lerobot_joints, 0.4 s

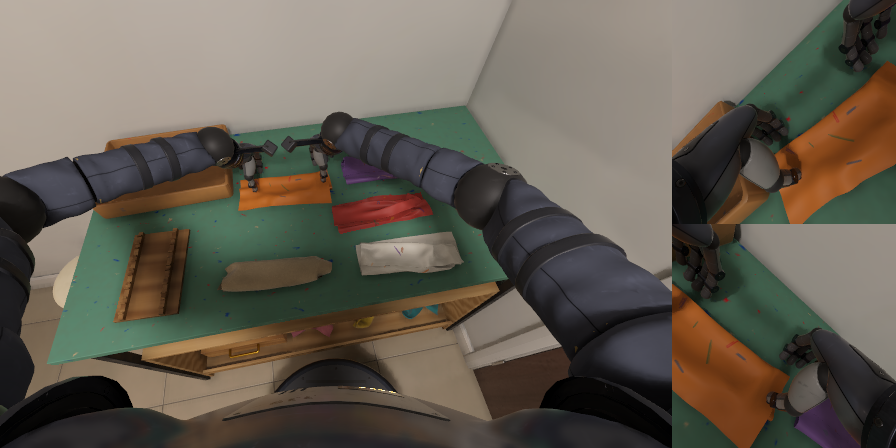R joints 65 2 -82 50 47 -50 40, 669 45 811, -7 3 -100, 95 30 -6, 51, tips 15 13 124, 21 79 125, 4 78 125, -13 80 122, -29 80 110. L joints 68 40 -92 80 47 -48 60, 638 215 811, -5 -4 -100, -100 -2 6, 51, tips 15 -13 124, 21 -79 125, 4 -78 125, -13 -78 122, -29 -80 110. Torso joints 713. Base. Head 0 58. Camera 119 0 1410, 53 0 -85, 0 -100 0
{"right_j1.pos": 65.2, "right_j2.pos": 2.4, "right_j3.pos": -82.3, "right_j4.pos": 50.1, "right_j5.pos": 47.4, "right_j6.pos": -50.0, "right_j7.pos": 40.4, "right_grip.pos": 53, "right_thumb_x.pos": 15.2, "right_thumb_y.pos": 12.7, "right_thumb_z.pos": 124.2, "right_index_x.pos": 20.8, "right_index_y.pos": 78.8, "right_index_z.pos": 125.1, "right_middle_x.pos": 4.2, "right_middle_y.pos": 78.2, "right_middle_z.pos": 124.8, "right_ring_x.pos": -12.5, "right_ring_y.pos": 80.1, "right_ring_z.pos": 121.8, "right_little_x.pos": -28.7, "right_little_y.pos": 80.3, "right_little_z.pos": 109.7, "left_j1.pos": 68.3, "left_j2.pos": 39.9, "left_j3.pos": -92.3, "left_j4.pos": 80.2, "left_j5.pos": 46.6, "left_j6.pos": -48.3, "left_j7.pos": 60.2, "left_grip.pos": 53, "left_thumb_x.pos": 15.1, "left_thumb_y.pos": -12.6, "left_thumb_z.pos": 124.1, "left_index_x.pos": 20.6, "left_index_y.pos": -79.3, "left_index_z.pos": 125.4, "left_middle_x.pos": 4.0, "left_middle_y.pos": -77.6, "left_middle_z.pos": 125.0, "left_ring_x.pos": -12.5, "left_ring_y.pos": -78.2, "left_ring_z.pos": 122.3, "left_little_x.pos": -28.5, "left_little_y.pos": -80.2, "left_little_z.pos": 109.8, "t1.pos": 713.0, "forward.pos": 0.0, "left.pos": 0.0, "turn_left.pos": 0.0, "pan.pos": 0.1, "tilt.pos": 58.1}

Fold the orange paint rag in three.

{"right_j1.pos": 65.5, "right_j2.pos": 2.7, "right_j3.pos": -82.1, "right_j4.pos": 50.8, "right_j5.pos": 47.4, "right_j6.pos": -50.7, "right_j7.pos": 40.6, "right_grip.pos": 54, "right_thumb_x.pos": 15.3, "right_thumb_y.pos": 12.7, "right_thumb_z.pos": 124.8, "right_index_x.pos": 20.8, "right_index_y.pos": 80.9, "right_index_z.pos": 124.8, "right_middle_x.pos": 4.2, "right_middle_y.pos": 80.6, "right_middle_z.pos": 125.1, "right_ring_x.pos": -12.3, "right_ring_y.pos": 81.3, "right_ring_z.pos": 121.5, "right_little_x.pos": -28.3, "right_little_y.pos": 82.4, "right_little_z.pos": 109.3, "left_j1.pos": 68.7, "left_j2.pos": 40.1, "left_j3.pos": -92.1, "left_j4.pos": 80.7, "left_j5.pos": 47.0, "left_j6.pos": -48.9, "left_j7.pos": 60.0, "left_grip.pos": 55, "left_thumb_x.pos": 15.1, "left_thumb_y.pos": -12.6, "left_thumb_z.pos": 124.4, "left_index_x.pos": 20.3, "left_index_y.pos": -80.2, "left_index_z.pos": 125.2, "left_middle_x.pos": 4.0, "left_middle_y.pos": -80.5, "left_middle_z.pos": 124.8, "left_ring_x.pos": -12.6, "left_ring_y.pos": -80.8, "left_ring_z.pos": 121.3, "left_little_x.pos": -27.2, "left_little_y.pos": -82.5, "left_little_z.pos": 109.4, "t1.pos": 713.0, "forward.pos": 0.1, "left.pos": 0.0, "turn_left.pos": 0.0, "pan.pos": 0.2, "tilt.pos": 58.0}
